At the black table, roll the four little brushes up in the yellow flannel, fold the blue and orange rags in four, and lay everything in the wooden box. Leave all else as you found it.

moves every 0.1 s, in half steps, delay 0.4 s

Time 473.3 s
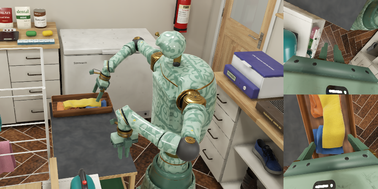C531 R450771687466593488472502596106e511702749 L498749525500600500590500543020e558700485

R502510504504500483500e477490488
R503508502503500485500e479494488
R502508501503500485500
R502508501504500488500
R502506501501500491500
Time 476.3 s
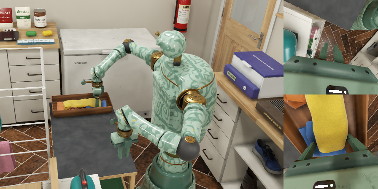C531 R451785688498600495482505598102e497704741 L498749525500600500590500543020e558699485

R499498504
R499498504500498500497
R499498504
R499500504500498500497
R499500504
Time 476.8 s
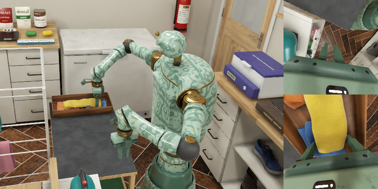C531 R451785689498600495482505598096e497704741 L498749525500600500590500543020e558699485

R500500503500500500497
hold
R500498500500500500497
hold
R501498498500500500497
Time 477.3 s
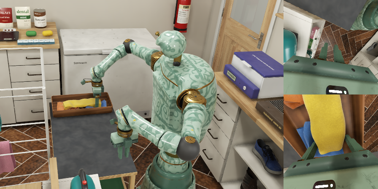C531 R450785690499600495481505598090e497704741 L498749525500600500590500543020e558699485

hold
R500500500500500500497
hold
R502500501500500500497
hold
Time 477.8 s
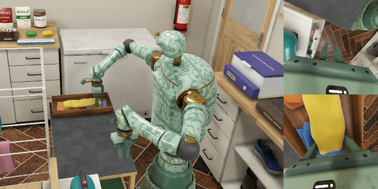C531 R450785690499600495481505598081e497704741 L498749525500600500590500543020e558699485

R500498503500498500497
hold
R500500503500498500497
R500500503
R499500504498498499497
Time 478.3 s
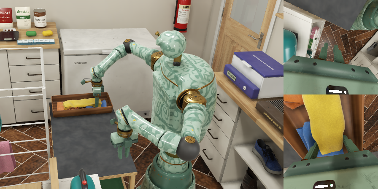C531 R450785690499600495481505598075e497704741 L498749525500600500590500543020e558699485

hold
R500498503499498502497
R500498503
R500500503500498500497
hold
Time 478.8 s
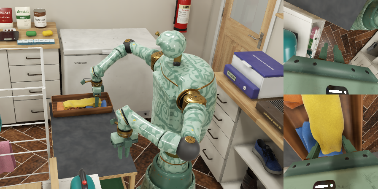C531 R450785691499600494479506598066e498704741 L498749525500600500590500543020e558699485

R500500503500500500497
R500498503500500500500
R502498501500500500497
hold
R500500500500500500497
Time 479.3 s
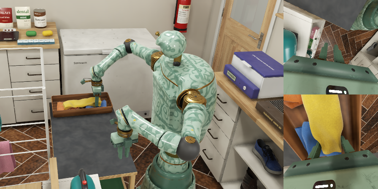C531 R450785691499600494478506597060e498704742 L498749525500600500590500543020e558699485

hold
hold
R500498500500500500497
R502498501500498500500
R500500503500498500497
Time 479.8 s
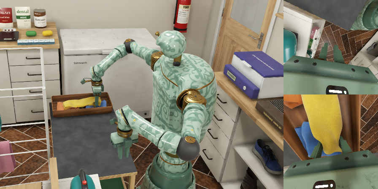C531 R450785691499600494478506597052e498704742 L498749525500600500590500543020e558699485

R500500503
R500498503500500500497
R500498503
R499500502500498500497
R499500502
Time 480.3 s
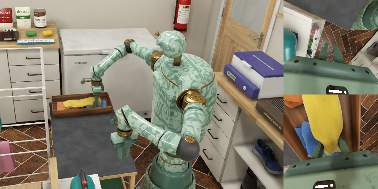C531 R450785692499600494477506597046e498704742 L498749525500600500590500543020e558699485

R500498503500498500497
R500498503
hold
hold
hold
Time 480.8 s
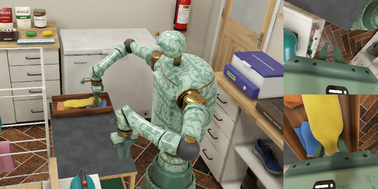C531 R450785692499600494476506597040e498704742 L498749525500600500590500543020e558699485

hold
hold
hold
R501498498502500501521
R502498494
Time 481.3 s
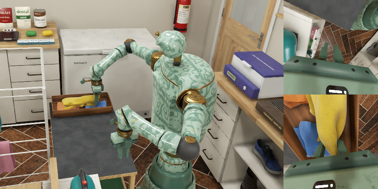C531 R449785692499600494475506597037e499704742 L498749525500600500590500543020e558699485

R503498492
R503498492
R503496492502500501500
R503494492
R503492495502500501500
R501490498504500501500
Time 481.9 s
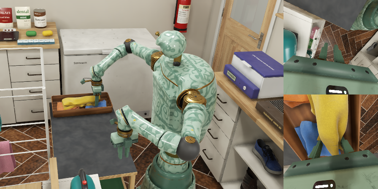C531 R450784691499600494475505597058e498704742 L498749525500600500590500543020e558699485

R500488500
R500484497503500502500
R501482498
R501480498
R497478500500500503500
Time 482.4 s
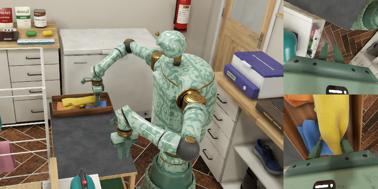C531 R450783690498600497475503597058e498704741 L498749525500600500590500543020e558699485

R494476501
R493472500500500503500
R490470500499498504500
R487470501
R486468502499498504500
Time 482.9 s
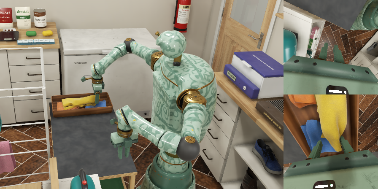C531 R450778690496600498475501597058e498702742 L498749525500600500590500543020e558699485

R487470501499498504500
R490472500499498504500
R490478500499498504500
R492484501
hold
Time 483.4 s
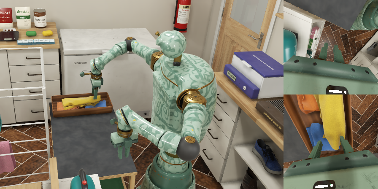C531 R447770690493600498474500597058e499701743 L498749525500600500590500543020e558699485

R500496500
hold
hold
R493502500500500500524
R484504498504500498500
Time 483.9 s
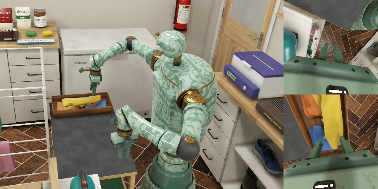C531 R445765690490599497473500596058e499700743 L498749525500600500590500543020e558699485

R477506498507500497500
R472508497507500497500
R470508498508500499500e467492474
R470508498510500497500
R470506498508500496500
R472510497507500497500
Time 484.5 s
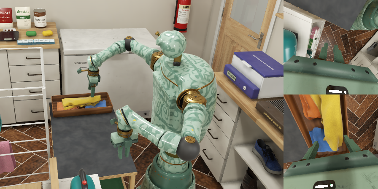C531 R442766690491600499473498596082e496700741 L498749525500600500590500543020e558699485

R477512498506500499500
R480512498506500499500
R484514498504500498500
R487518498503500500500
R488522499503500500500
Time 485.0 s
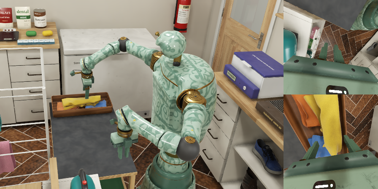C531 R433769689495600507473492596082e488699733 L498749525500600500590500543020e558699485

R491524499503500500500
R494524498
R496520499
R499518502
R500518500500500500500
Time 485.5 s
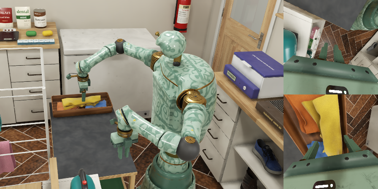C531 R429774689496599510473489596082e483701729 L498749525500600500590500543020e558699485

R500516500
R501516498
R503512500
R502508501
hold
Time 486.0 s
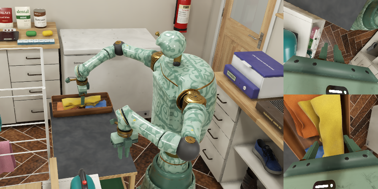C531 R428780688497599511473488595082e482704727 L498749525500600500590500543020e558699485

hold
hold
R501502498498500499500
R501504498496500499500
R500504500496500499500
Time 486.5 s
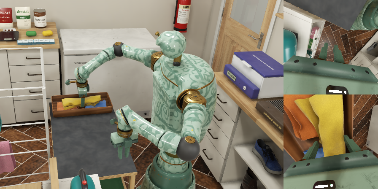C531 R428782689497599511473488595082e481705726 L498749525500600500590500543020e558699485

R502504501494500498500
R502504501494500498500
R500504500494500498500
R501504498491500499500
R502504497490500497500
R501504498491500496500
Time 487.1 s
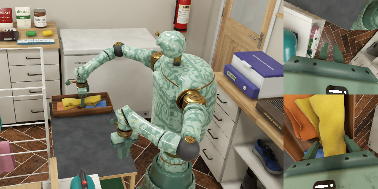C531 R428784688498600507472493596082e482705727 L498749525500600500590500543020e558699485

R501504498492500497500
R502502497491500499500
R501502498493500500500
R503502500
hold
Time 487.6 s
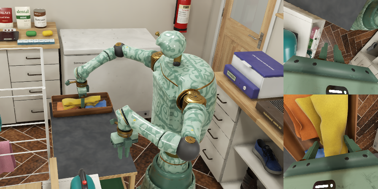C531 R428785688500600500472500596082e483706728 L498749525500600500590500543020e558699485

hold
hold
hold
R500500500498500499495
R500500503
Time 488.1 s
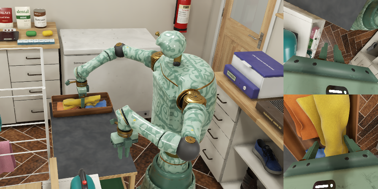C531 R428785688500600496472504596082e484707728 L498749525500600500590500543020e558699485

R499500504
R501500506500502500495
R501500506
R498498506500500500495
R498498506
R498498506498500499495
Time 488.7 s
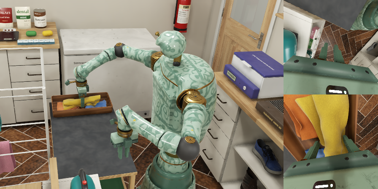C531 R428785688501600495472505596072e484707729 L498749525500600500590500543020e558700485

R500498507
R500498507500500500495
hold
R500498503500500500495
hold
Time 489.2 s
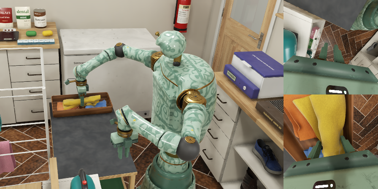C531 R427785690502600494473506596062e484707729 L498749525500600500590500543020e558699485

hold
R500500500
hold
hold
R501498498498500499496
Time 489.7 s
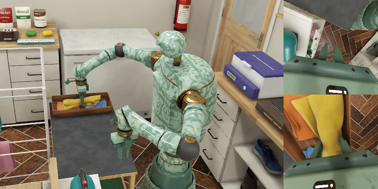C531 R427785691502600495473506596052e484707729 L498749525500600500590500543020e558699485

R501498498497500500500
R502498497496500499500
R503500495496500499496
R502500494496500499500
R502500494496500499496
hold
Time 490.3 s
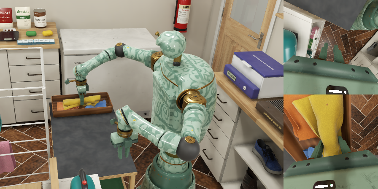C531 R427785690502600493473507596048e484707729 L498749525500600500590500543020e558699485

R501500498498500499496
hold
R501498498498500499496
hold
R502498501500500500497
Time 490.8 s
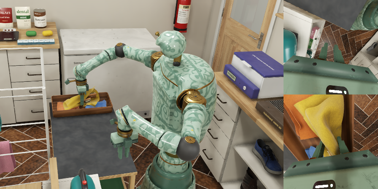C531 R427785689503599490473511596037e485707730 L498749525500600500590500543020e558699485

R502500501
hold
hold
hold
hold
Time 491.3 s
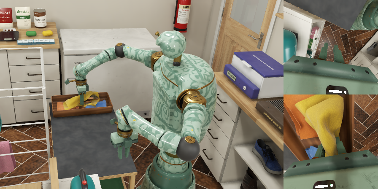C531 R427785689503599489473511596032e485707730 L498749525500600500590500543020e558699485

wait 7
R501500498500500500497
hold
R501498498500500500497
hold
hold
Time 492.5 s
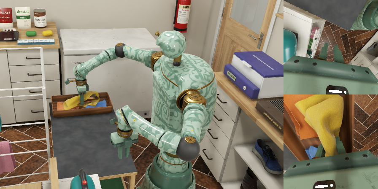C531 R427785689503599489473511596031e485707729 L498749525500600500590500543020e558699485

hold
hold
hold
hold
hold
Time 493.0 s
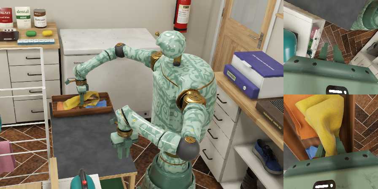C531 R428785689503599489473511596031e484707729 L498749525500600500590500543020e558699485

hold
hold
hold
hold
hold
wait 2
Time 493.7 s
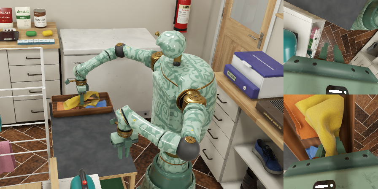C531 R427785689503599489473511596031e484707729 L498749525500600500590500543020e558699485

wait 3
R501496498
R501492498
R500488500502500501500
R500486500
R500486500502500501500
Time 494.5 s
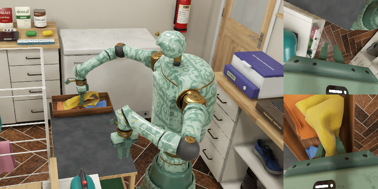C531 R428785689503599489473511596031e484707729 L498749525500600500590500543020e558699485

R501484498
R503484500
R501482498502500501500
R500482500
R500484500503500500500
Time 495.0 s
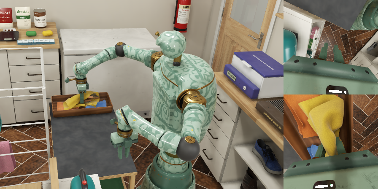C531 R427782689502600491473510596031e485706730 L498749525500600500590500543020e558699485

R501486498
R501488498
R501490498
R502492501
R500494500
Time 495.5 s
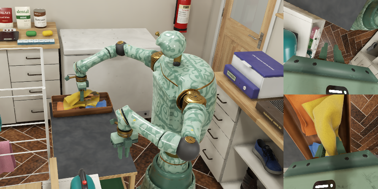C531 R428778688502600492473508596031e485705730 L498749525500600500590500543020e558699485

hold
R501498498502500501500
hold
hold
hold
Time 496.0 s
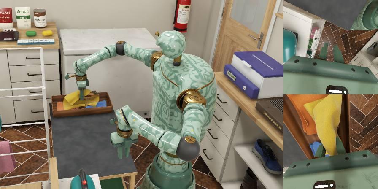C531 R427776688502600492473508596031e485704730 L498749525500600500590500543020e558699485

hold
hold
hold
hold
hold
hold
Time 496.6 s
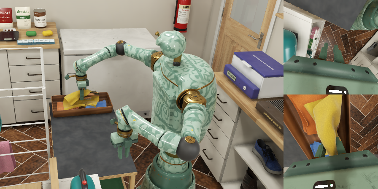C531 R428776688502600493473507596031e485704730 L498749525500600500590500543020e558699485

hold
hold
hold
hold
hold
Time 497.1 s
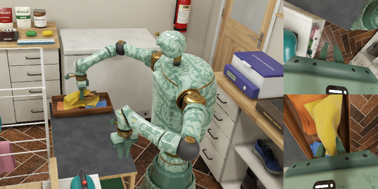C531 R428776688502600493473507596031e485704730 L498749525500600500590500543020e558699485

hold
hold
hold
hold
hold
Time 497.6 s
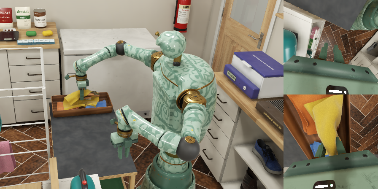C531 R428776688502600493473507596031e485704730 L498749525500600500590500543020e558699485

hold
hold
hold
hold
hold
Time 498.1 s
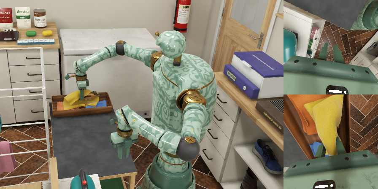C531 R428776688502600493473507596031e485704730 L498749525500600500590500543020e558699485

hold
hold
hold
hold
hold
hold
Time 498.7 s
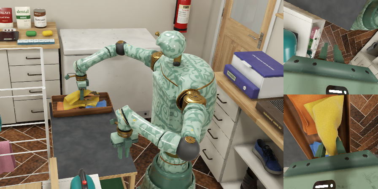C531 R428776688502600493473507596031e485704730 L498749525500600500590500543020e558699485

hold
hold
hold
hold
hold
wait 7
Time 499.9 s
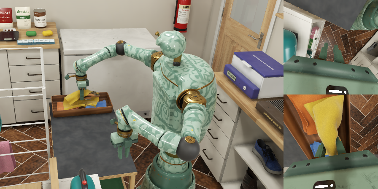C531 R428776688502600493473507596031e485704730 L498749525500600500590500543020e558699485

hold
hold
hold
hold
hold
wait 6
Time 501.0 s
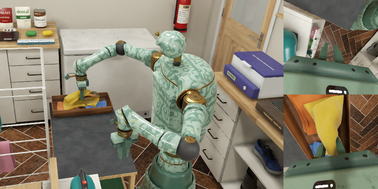C531 R428776688502600493473507596031e485704730 L498749525500600500590500543020e558699485

hold
R501492498
R503484495
R503478492502500501500
R504474491
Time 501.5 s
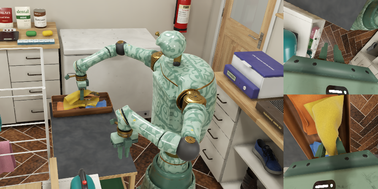C531 R428776688502600493473507596031e485704730 L498749525500600500590500543020e558699485

R503472490503500500500
R504470488503500500500
R505470486
R505472486502500501500e497482498
R505472486503500500500
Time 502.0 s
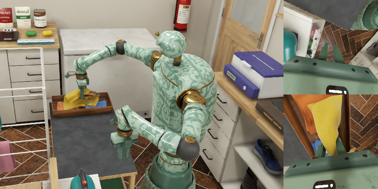C531 R428772687501600494473506596032e485702731 L498749525500600500590500543020e558699485

R506472485504500501500
R507472483
R508472481502500501500
R507472480503500500500
R508474481
